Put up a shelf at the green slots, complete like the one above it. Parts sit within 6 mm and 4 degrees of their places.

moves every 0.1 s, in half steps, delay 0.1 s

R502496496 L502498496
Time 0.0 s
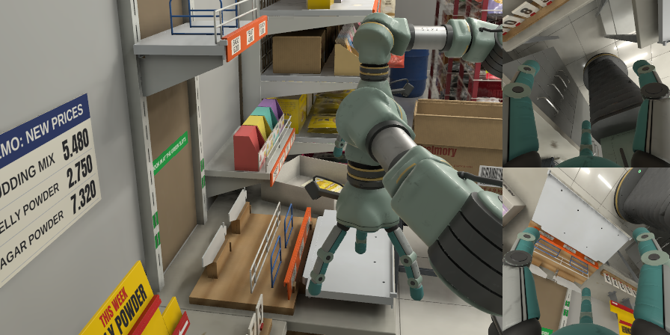C521 R564597537500600500486500401142t500418647i571541647m429541647e634546536 L539609426500600500514500599142t500582647i571459647m429459647e555561359

R502492496 L502494496
R502480496e493484500 L502482496e499486503
R502464499e493466500 L502464499e499468503
R502444499e495450499 L502444499e500450504
R503432498e493442495 L503432498e503440505
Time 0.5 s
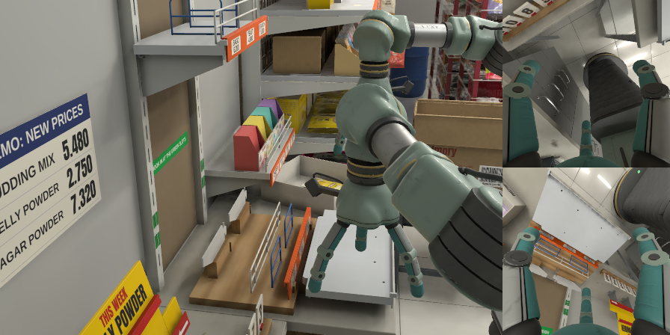C521 R564593537500600500486500401142t500418647i571541647m429541647e634542535 L539605426500600500514500599142t500582647i571459647m429459647e555557359

R502434496e493444495 L502436496e500444504
R502438496e494444497 L502440496e500446504
R502444496e493446500 L501446497e498450504
R501446497e493446500 L502446499e498448504
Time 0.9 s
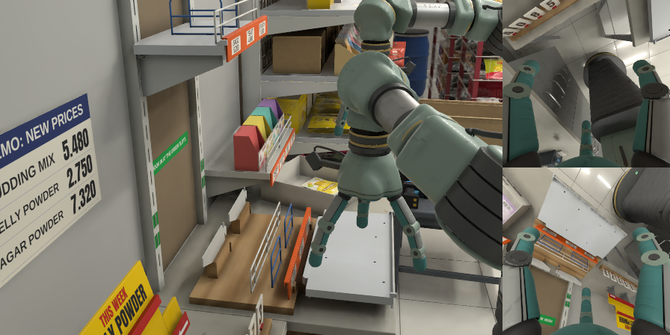C521 R564583537500600500486500401142t500418647i571541647m429541647e634532535 L539595426500600500514500599142t500582647i571459647m429459647e555547359

R503444498e493446500 L502446499e498448504
R503450498e495450503 L503450498e497452502
R503462498e494460506 L502462496e494462501
L502480496
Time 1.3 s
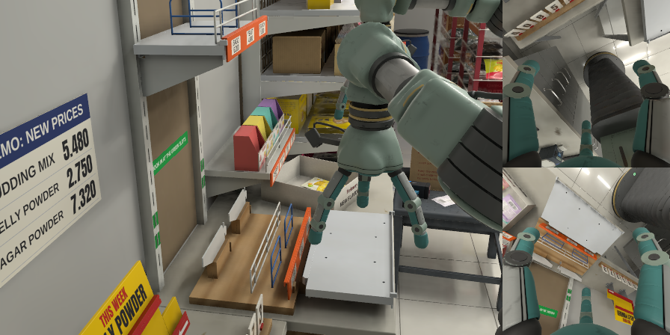C521 R564574537500600500486500401142t500418647i571541647m429541647e634523535 L539586427500600500514500599142t500582647i571459647m429459647e555538359

hold
hold
hold
hold
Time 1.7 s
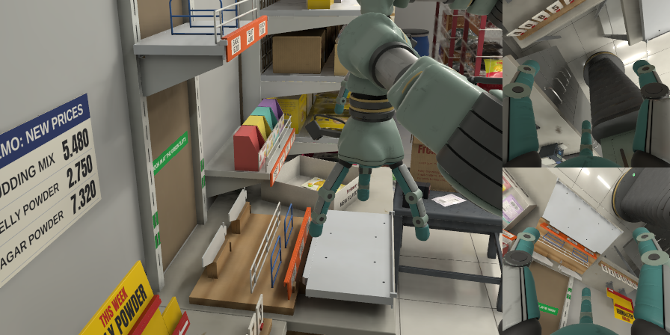C521 R564573538500600500486500401142t500418647i571541647m429541647e634522536 L539585426500600500514500599142t500582647i571459647m429459647e555537359

hold
hold
R502496496 B501497500
B502491499
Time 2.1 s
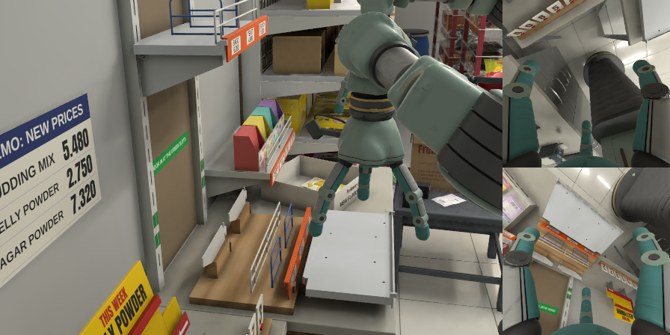C521 R564573537500600500486500401142t500418647i571541647m429541647e634522536 L539585426500600500514500599142t500582647i571459647m429459647e555537359

B504482498
B506473496
B509465495
B510458494
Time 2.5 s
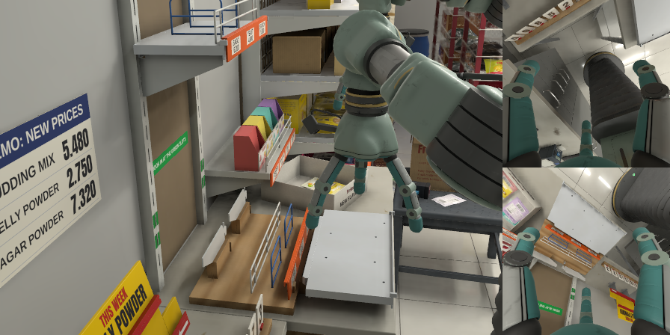C521 R564572548500600500485500401142t500418647i571541647m429541647e634522546 L538585437500600500515500599142t500582647i571459647m429459647e553537370

B512452494
B513447494
B514442493
B514438492
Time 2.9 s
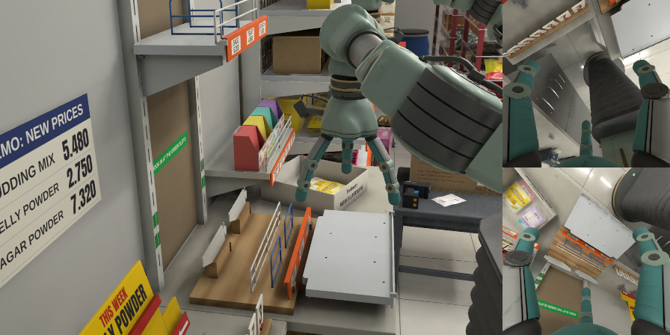C521 R564573575500600500483500401142t500418647i571541647m429541647e635522569 L536585465500600500517500599142t500582647i571459647m429459647e550537394

B514436491
B515435492
B515435492
B515435492
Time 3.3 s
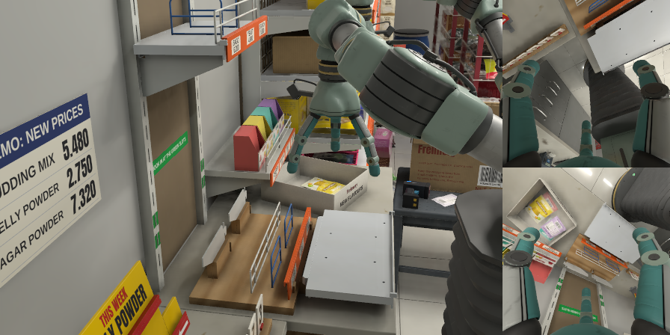C521 R566573602500600500481500402142t500418647i571541647m429541647e636522596 L536585492500600500519500598142t500582647i571459647m429459647e548537423

B515438492
B514441492
B513445493
B512450493
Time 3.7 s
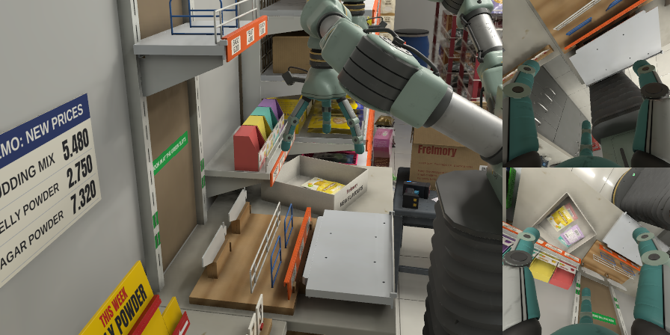C521 R568573629500600500479500402142t500418647i571541647m429541647e638522622 L535585520500600500521500598142t500582647i571459647m429459647e546537451

B511457494
B509464495
B507471497
B505479498
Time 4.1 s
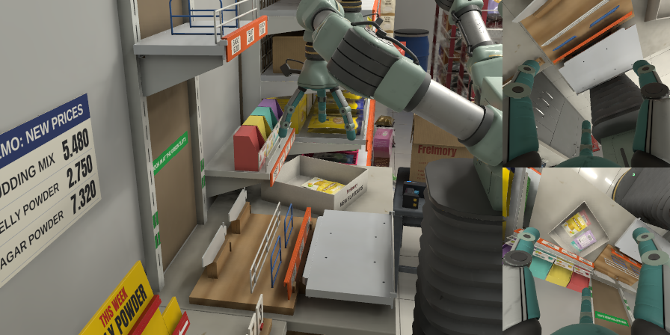C521 R569573646500600500477500403142t500418647i571541647m429541647e640522638 L535585538500600500522500597142t500582647i571459647m429459647e544537468

B503487498
hold
hold
hold
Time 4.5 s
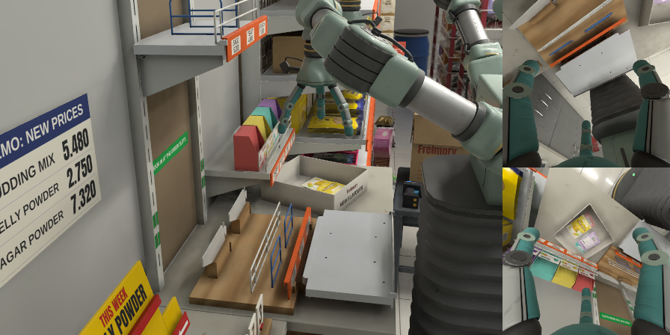C521 R570573650500600500477500403142t500418647i571541647m429541647e640522641 L535585541500600500523500597142t500582647i571459647m429459647e544537472

hold
hold
hold
hold
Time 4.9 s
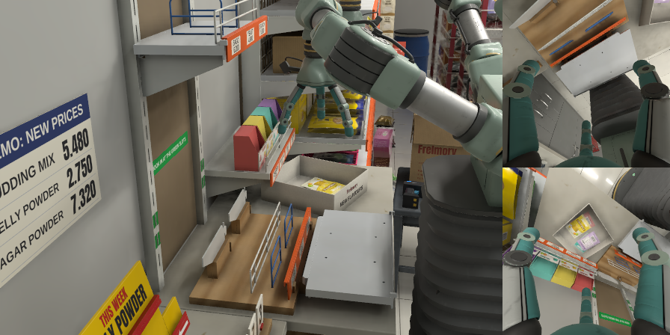C521 R570573650500600500477500403142t500418647i571541647m429541647e640522641 L535585541500600500523500597142t500582647i571459647m429459647e544537472

hold
hold
hold
hold
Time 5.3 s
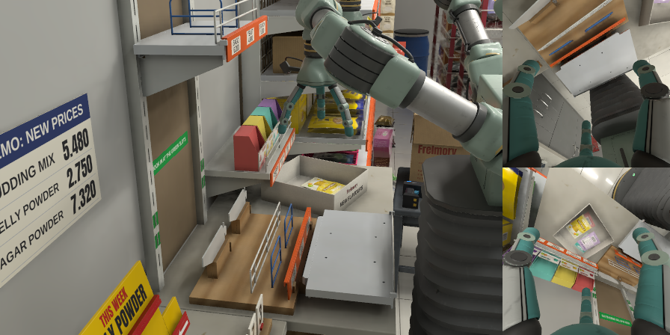C521 R570573649500600500477500403142t500418647i571541647m429541647e640522641 L535585541500600500523500597142t500582647i571459647m429459647e544537472

hold
hold
Re493514511
Re489530525
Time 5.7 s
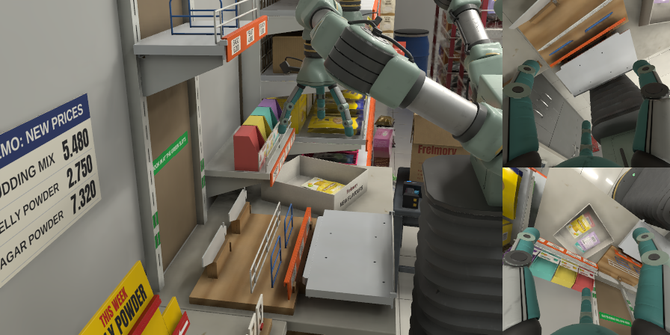C521 R570573650500600500477500403142t500418647i571541647m429541647e640522642 L535585541500600500523500597142t500582647i571459647m429459647e544537472

Re486546536
Re483552538
Re482552536
Re480550533
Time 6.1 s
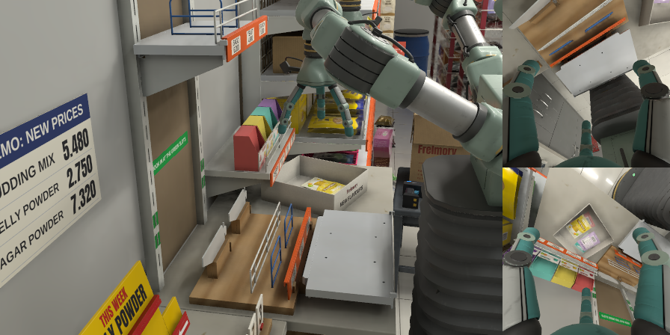C521 R570573649500600500477500403142t500418647i571541647m429541647e639530648 L535585541500600500523500597142t500582647i571459647m429459647e544537472

Re479548528
Re477546525
Re477544520
Re476540519
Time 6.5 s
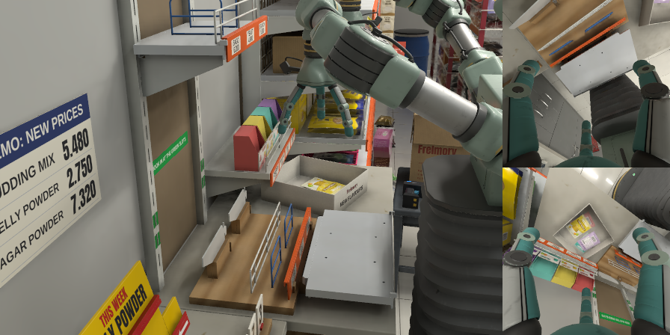C521 R570573649500600500477500403142t500418647i571541647m429541647e636538652 L535585541500600500523500597142t500582647i571459647m429459647e544537472

Re477538516
Re476536514
Re477534511
R510504497t500505500i496498500m504498500 L500502496500498500500t500495500i495503500m504503500
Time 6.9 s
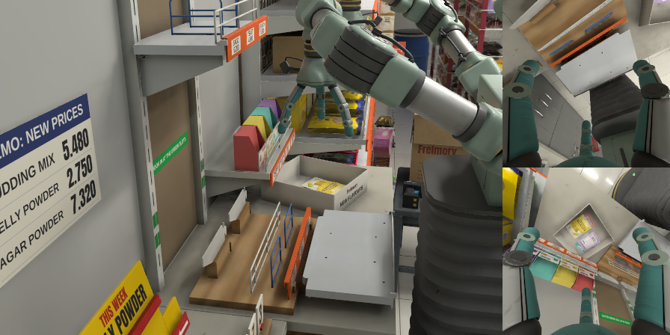C521 R570573650500600500477500403142t500418647i571541647m429541647e633545655 L535585541500600500523500597142t500582647i571459647m429459647e544537472

R542528501502494499500t500512500i490494500m510494500 L493512492503490498500t500488500i489506500m511506500
R579556505503490498500t500511500i490494500m510494500 L487524489505482497500t500488500i490506500m510506500
R606576510503488498500t500509499i491495499m509495499e598560533 L483532487507476496500t500491500i491505500m509505500
R615582511503486498500t500506500i491495500m509495500e608564527 L483536487507476496500t500494500i490506500m510505500
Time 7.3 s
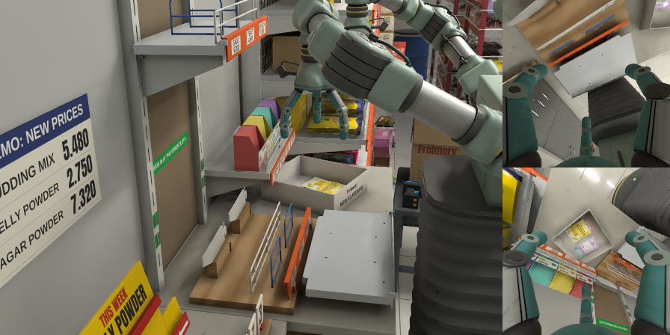C521 R580581651501600501481502402122t500431647i559534647m441534647e642552659 L533588540502600502515498599122t500569647i559466647m440466647e542541470

R616584513502486496500t500505500i490494500m510494500e609568520 L481538488507476496500t500495500i490506500m510505500
R607580509502486496500t500506500i490494500m510494500e592578515 L481536488506476494500t500495500i491505500m509505500
R577558506502490496500t500507500i490494500m510494500 L487526489504482495500t500493500i490505500m509506500
R547534501t500508500i490494500m510494500 L490514492503488498500t500492500i490506500m510506500
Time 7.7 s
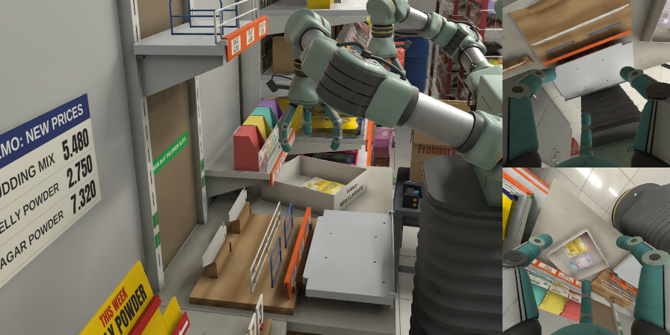C521 R599595653502600503489503401095t500440647i546527647m454527647e659565663 L530595539504600506500494600096t500560647i546473647m453473647e540547467

R525516499502496499500t500508500i490494500m510494500 L496508493t500492500i490506500m510506500
R521510500t500508500i490494500m510494500 L497504495502496499500t500492500i490506500m510506500
R521510500502498499500t500508500i490494500m510494500 L500504496t500492500i490506500m510506500
R521510500501498497500t500509500i489494500m511494500 L501502497502496499500t500492500i489506500m511506500
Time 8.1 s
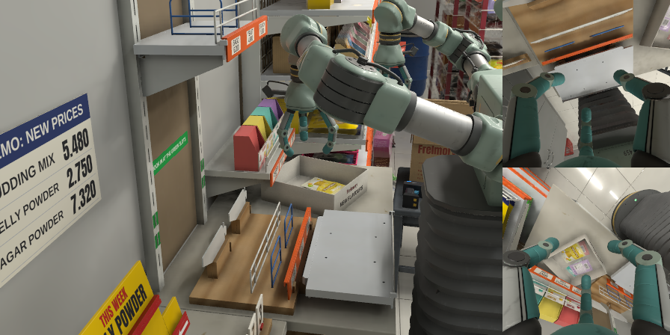C521 R601597653502600504490504401073t500449647i536521647m464521647e662570663 L529596538505600507498493600074t500551647i536479647m464479647e539548466

R521508500t500511500i489494500m511494500 L501502497t500490500i489506500m511506500
R521508500t500512500i489494500m511494500 L498502497502496499500t500488500i489506500m511506500
R521508500500498500500t500512500i495497500m505497500 L497504495502496499500t500488500i495503500m505503500
R519510501t500512500i495497500m505497500 L497504495t500487500i495503500m505503500
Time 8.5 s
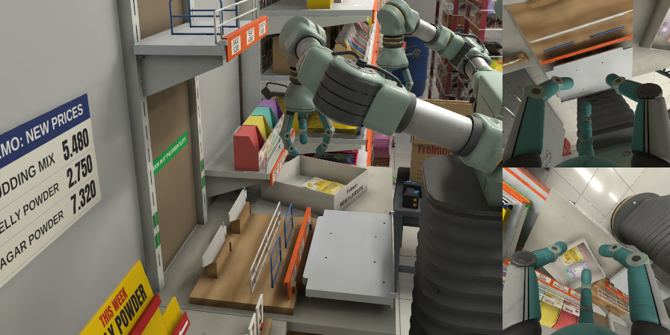C521 R604599654503600504491504400046t500463647i524514647m476514647e664573663 L528597538505600508496492600047t500538647i524486647m475486647e539549465

R519510501502498499500t500512500 L500504496502496499500t500487500
R521510500502498499500t500507497i488493495m512493495 L500504496t500495498i492505497m508505497
R521510500t500503500i499500500m501500500 L500504496502496499500t500487495i482511491m519511491
R523512500500496500500t500502500 L499504494500496500500t500498500i501500500m499500500
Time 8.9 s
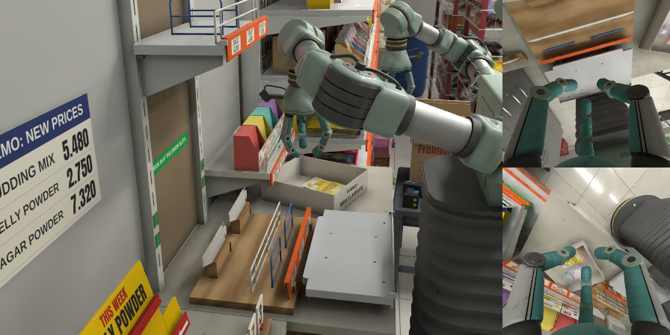C521 R607601654503600504493505400027t500474645i517510645m483510645e666574663 L528598538506599509494492599025t500525645i515491644m484491644e538550464

R531518501502496499500i505503502m495503502 L497506495502494499500
R538524501502494499500 L496508493502492499500i510494504m490494504
R543530503 L494510494503490498500
R545532502502496499500 L494512494504490500500
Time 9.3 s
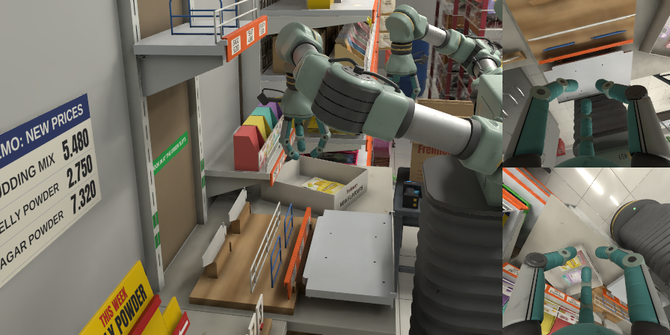C521 R613606655504600505496506400034t500475646i522513647m478513647e674573661 L527600537506599510489491599033t500525647i521488646m479488646e538552463

R545532502502494499500e554500482 L494514494504490500500
R556548500503490498500 L490520492503488498500
R571570495505484497500 L487526489504482495500
R552584474507474496500 L481532488506478494500
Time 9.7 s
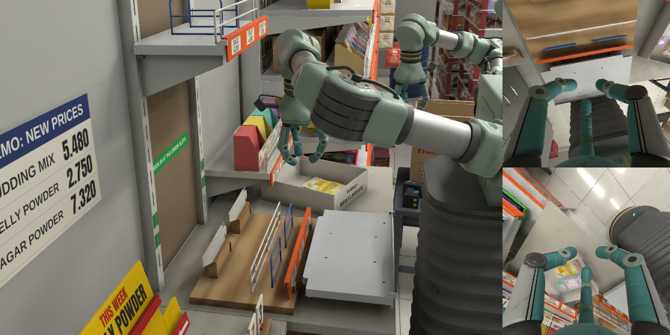C521 R621613655504600507501507400034t500475646i522513647m478513647e686573656 L525603537506599512482489598034t500525647i522488646m478487646e537555461

R510582450508466493500 L480536486507474496500
R452560431509464492500 L480538486507474496500
R409536424509466492500 L476540486507474496500
R384514424509470495500 L474538487509474495500
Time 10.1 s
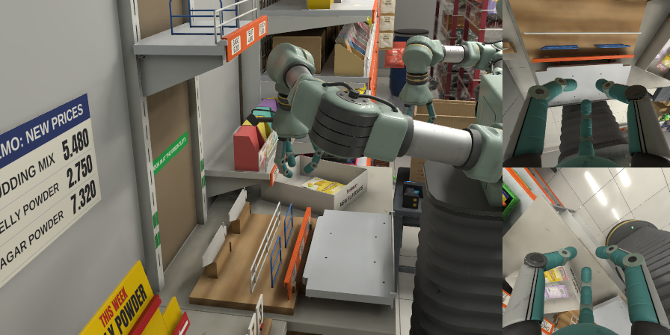C521 R617625646506599514521512403034t500475646i522513647m478513647e680576659 L522609535507598517467486593034t500525647i522488646m478487646e535562457

R377504424507472496500 L475536489509474495500
R378498426507476496500e295552525 L477534488509474495500e496526486
R378496423507476496500e300526506 L479532487507476496500e495538484
R378492426507476496500e311494490 L476532486507476496500
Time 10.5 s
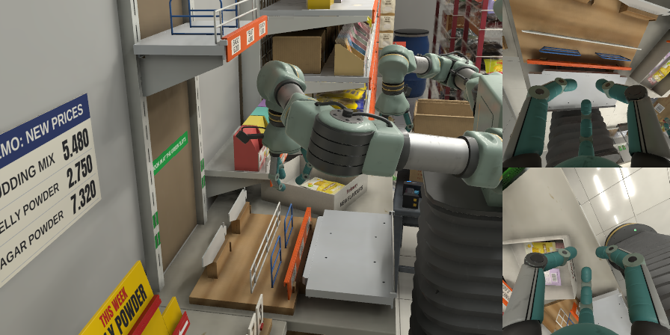C521 R594626633507598519537515408034t500475646i522513647m478513647e646584665 L516617534507597523452483586034t500525647i522488646m478487646e535567454

R376492427507474496500e324472473 L474532487507474496500e495534491
R374494428507476496500e336460462 L470534488507474496500e497540490
R376496427507476496500e349450452 L471534489508474493500
R377496428507476496500e355448439 L468530489509474495500
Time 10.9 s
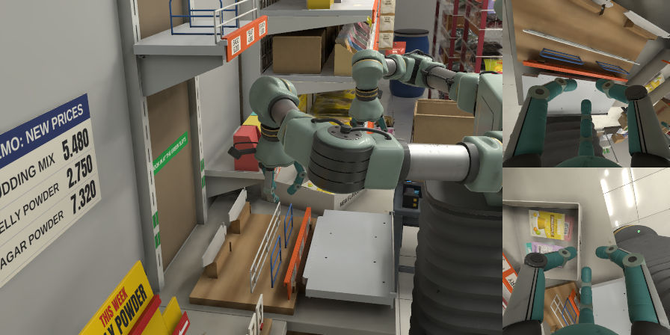C521 R575626622507597523549517414034t500475646i522513647m478513647e618579659 L512622532506596527440482578034t500525647i522488646m478487646e534574451

R379496427507476496500e364452429 L466530490507474496500
R379496427507476496500e370460421 L464528491507474496500
R378496426507476496500e381460415 L464528491507476496500
R377496428507474496500 L461526493509476495500
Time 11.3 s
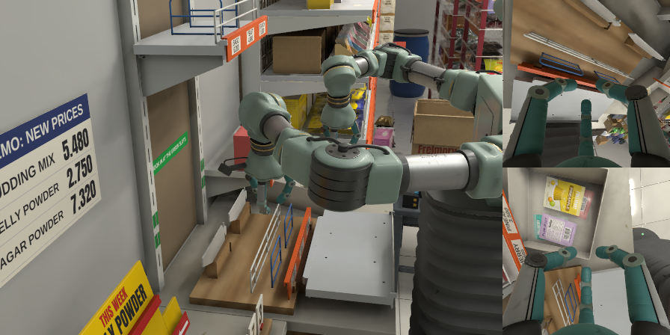C521 R554625611507596528561519423034t500475646i522513647m478513647e596571647 L506627531505595532429481568034t500525647i522488646m478487646e534580449

R378498430507474496500 L460526491507474496500
R379504432507472496500 L457524493507474496500
R382512437507470496500 L457524493507474496500
R385520442507468496500 L454522497507474496500
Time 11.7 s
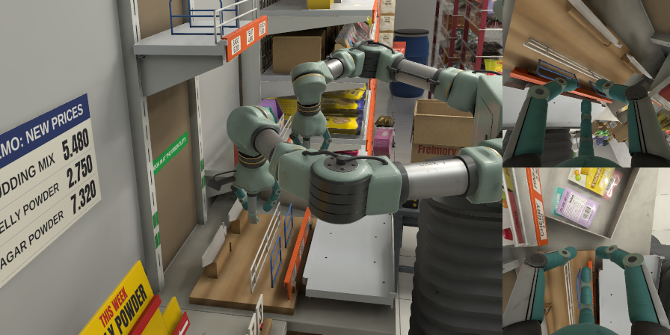C521 R532626599505594533573519434034t500475646i522513647m478513647e579567630 L498632530502593536419480555034t500525647i522488646m478487646e534584449

R390526446509468495500 L454524497507474496500
R395532450509466495500 L452522498507474496500
R398536456509466495500 L453522495507474496500
R401540461509464495500 L453522495509474495500
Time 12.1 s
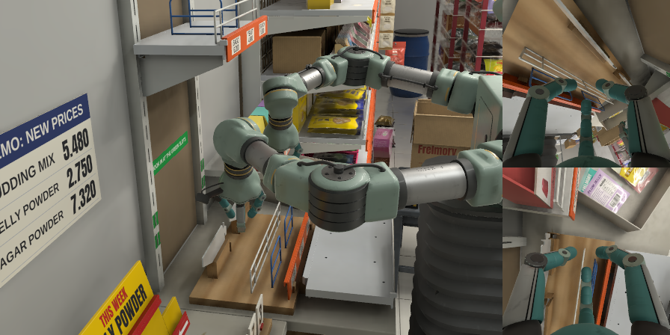C521 R513631591502592538585519451034t500475646i522513647m478513647e567569613 L489636530499592540411481542034t500525647i522488646m478487646e534588451

R402542463509464495500 L452520498507474496500
R404542463510464497500 L454522497507476496500
R406544462510466497500 L454520497507476496500
R426534472508472498500 L466516497505480497500
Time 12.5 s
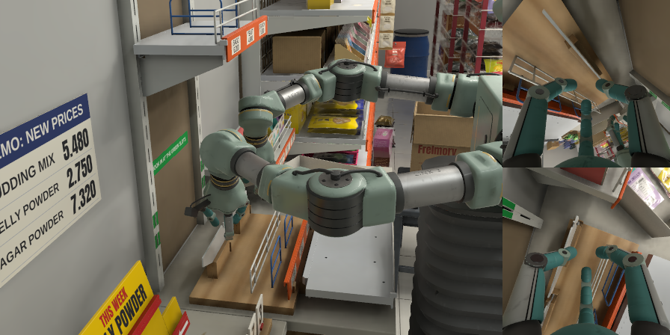C521 R496639584497590543594518470034t500475646i522513647m478513647e559575594 L481640529496590544405482528034t500525647i522488646m478487646e534591453

L481508499
hold
hold
L504496502500500500500
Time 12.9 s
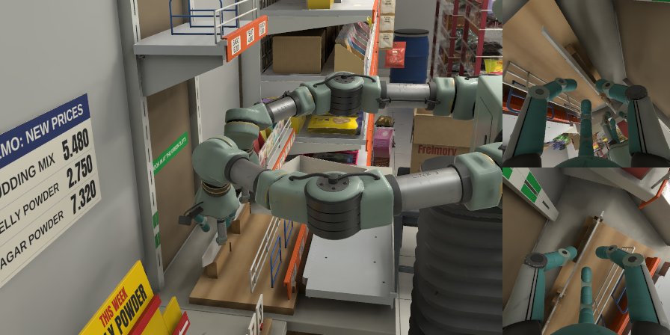C521 R490641582494589545596518477034t500475646i522513647m478513647e558578586 L478642529494589545404483522034t500525647i522488646m478487646e533592454

R504498502500500500500
hold
hold
hold
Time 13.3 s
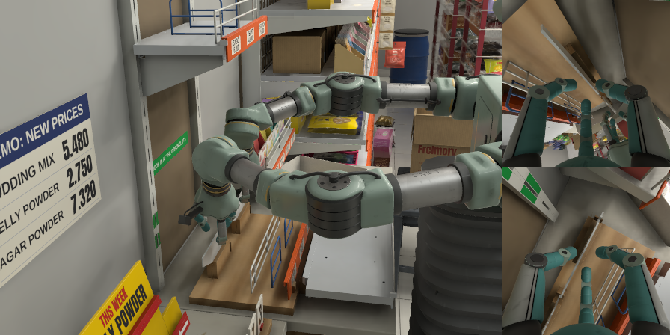C521 R490641582494589545596517477034t500475646i522513647m478513647e558579585 L478642529495589545404483522034t500525647i522488646m478487646e533593455

hold
hold
R508496502 L505494501
R511494503 L506492503
hold
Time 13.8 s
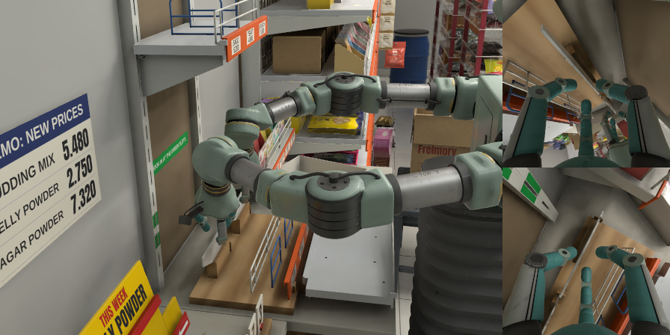C521 R491641582494589545596517477034t500475646i522513647m478513647e558578586 L478641529495589545404483522034t500525647i522488646m478487646e533592455

L506494503
hold
hold
hold
R502510508t500504501i495497500m505497500 L503510505t500495500i496502500m504502500
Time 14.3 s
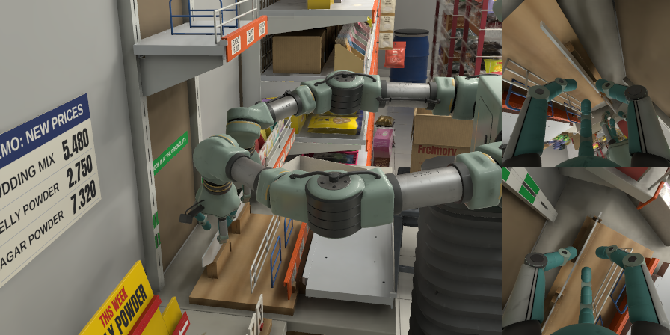C521 R491641582494589545596517477034t500475646i522513647m478513647e558578586 L478641529494589545404483522034t500525647i522488646m478487646e533592455

R501524513 L502522511
R501534518t500505500 L501534518t500495500i496502500m504502500
R500536521t500506500i495497500m505497500 L499536519t500495500i496502500m504502500
R500536521t500506500i495497500m505497500 L499536519t500495500i496502500m504502500
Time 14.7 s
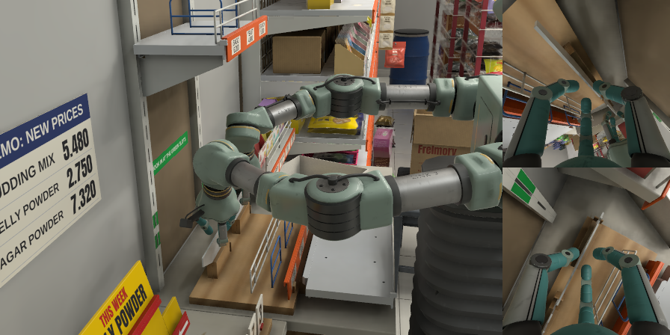C521 R490646585495589545596517477022t500481647i517510647m484510647e558581587 L478646531495589545404483522024t500519647i517490646m483490646e533595457

R500534521t500505500i495497500m505497500 L500534516t500495500i496502500m504503500
R504524514t500506500i495497500m505497500 L501522513t500495500i496503500m504503500
Rt500506500i495497500m505497500 Lt500495500i496503500m504503500
Rt500506500i495497500m505497500 Lt500495500i496503500m504502500
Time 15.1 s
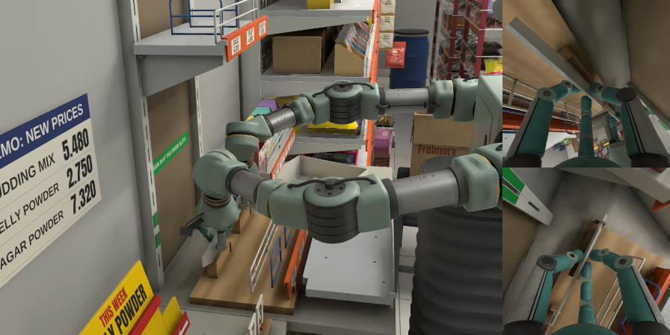C521 R490651587494589545596517477009t500488647i511506647m489507647e558585588 L477651534495589545404483522012t500513647i513493647m487493647e534597460

Rt500501499i495497499m505496499 Lt500495500i496502500m504502500
Rt500500499m506496499 Lt500499500i495503500m504502500
Rt500508496i493495495m508494495 Li495503500m504503500
Rt500520490i480488485m521487484 Lt500501499i495504499m500500499
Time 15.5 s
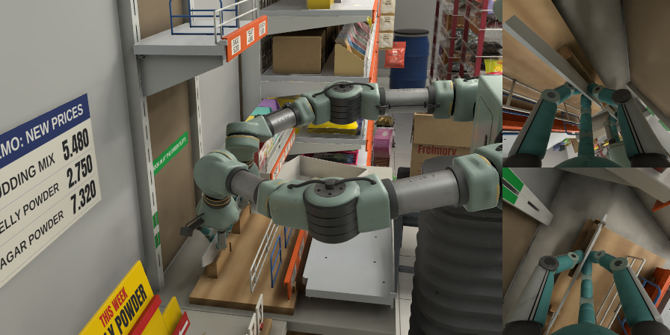C521 R490651587494589545596517477003t500488647i507504647m493505647e558585588 L477651534494589545404483522006t500511647i509494648m491495647e534598460

Rt500529482i469482472m531481471 Lt500497499i498502499m501501499
Rt500530479i467481468m532480467 Lt500486493i485510490m514509491
Lt500475485i473516477m527516479
Lt500470478i467521466m533519468
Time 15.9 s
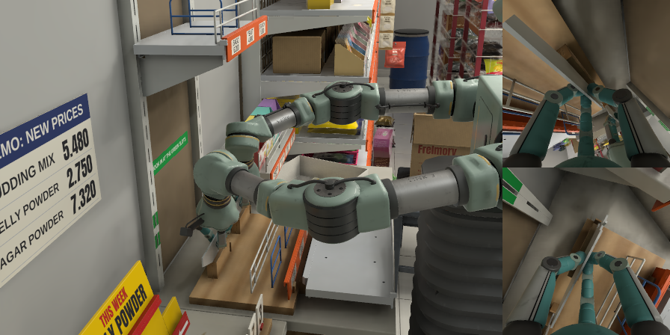C521 R490651587495589545596517477000t500492646i506505646m496505646e558585588 L477651534495589545404483522000t500510647i505495646m494496645e534598460

R503490501 L503490501t500471479i468520467m532519469
R503460501 L502460499i469520468
R503428501500496500500 L502426499499498503500
R504410502500488500500 L500408496501488502500
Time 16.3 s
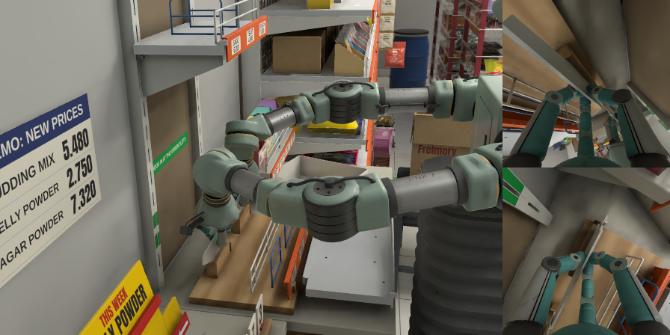C521 R490647587495589544596517477000t500492646i505505646m496506646e558582588 L477647534495589544404484522000t500508646i504495646m495495645e533595460

R504416507502476499500 L499412491503478501500
R503438510503466498500 L497434488503466498500
R501458513503458498500 L494456485503460498500
R501474513502456496500 L495474484502456496500
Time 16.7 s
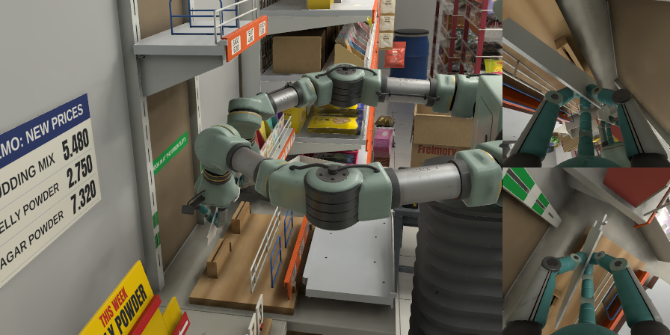C521 R490636588489589544599516494000t500492646i505505646m496505646e560573593 L476635532489589544401484506000t500508646i504495646m495495645e533589456

R504480514502454496500e513492546 L495482484502454496500
R504482514502454496500e511498542 L495484484504454495500
R504484514502454496500 L497484483504454495500
R503486512502454496500 L497488483504454495500
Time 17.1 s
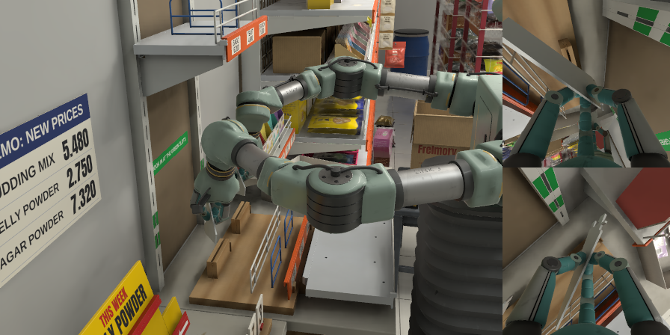C521 R489633591479589541597513520000t500492646i505505646m496505646e562571602 L475633529479589542403487480000t500508646i504495646m495495645e534589452

R503486512502454496500 L494488482502454496500
R501486513504456495500 L494488482502456496500
R501488513504456495500 L495486484502456496500
R501488513504456495500 L495486484504456495500
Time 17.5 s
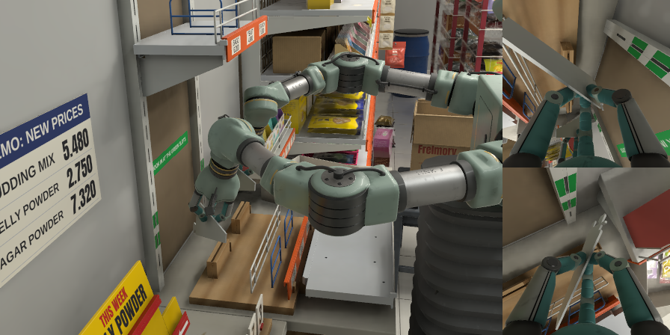C521 R488632593472589537589510545000t500492646i505505646m496505646e565570609 L473632526471589536411490455000t500508646i504495646m495495645e534589450

R503488512501454495500 L495486484503454494500
R503488512501454495500 L494488482501454495500
R501488513502454496500 L495488484501454495500
R502488515502456496500 L494488485502454496500
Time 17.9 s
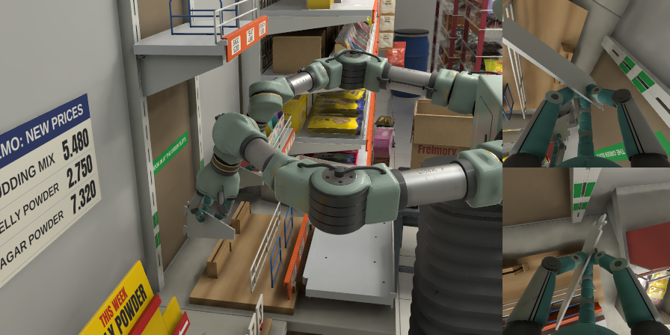C521 R488630594465589530574506567000t500492646i505505646m496505646e568569615 L471630523465589529426493433000t500508646i504495646m495496645e534587449

R501486513502456496500 L494486485502454496500
R501486513502454496500 L493486483502456496500
R501486513502454496500 L495486484502456496500
R501488513502454496500 L494488482502456496500
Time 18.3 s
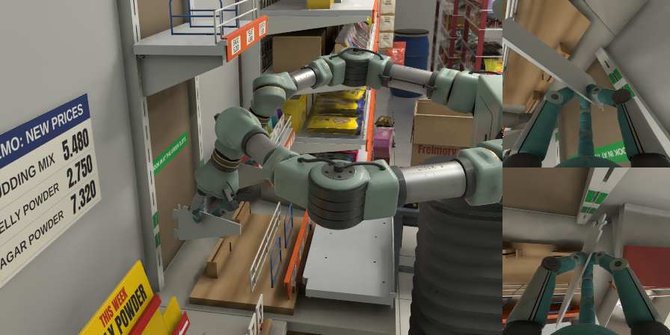C521 R487629597461590521553503585000t500492646i505505646m496505646e571569621 L469629520461590521447496416000t500508646i504495646m495496645e534586451

R501488513502456496500 L495488484504454495500
R500488512502456496500 L493488483504454495500
R501488513502458496500 L494486485502456496500
R501490509502470496500 L496488489501470497500
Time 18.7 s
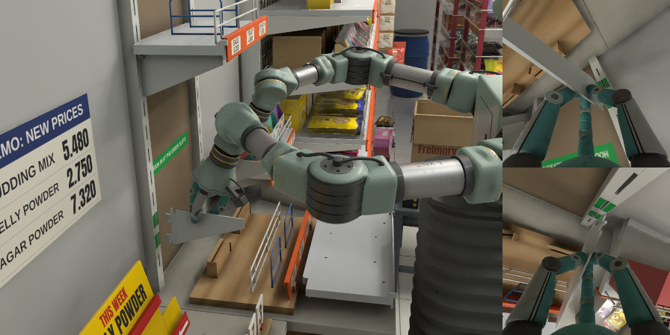C521 R487627599459590512530501595000t500492646i505505646m496505646e574569625 L468628517459590512471499404000t500508646i504495646m495496645e533584453

hold
R503494501500494500500
hold
hold
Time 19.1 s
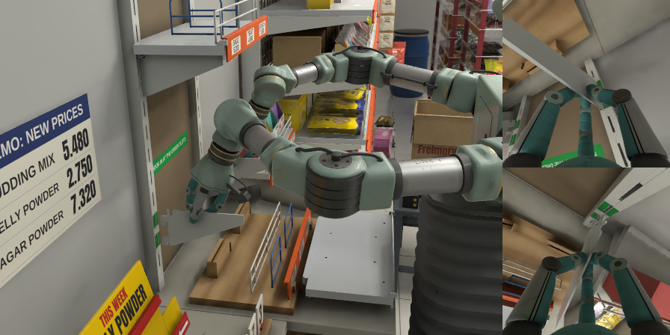C521 R487627599459591509523500597000t500492646i505505646m496505646e575569626 L467627516459591509477500403000t500508646i504495646m495496645e533583454

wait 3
R502496496 L503498498
hold
hold
L503496498
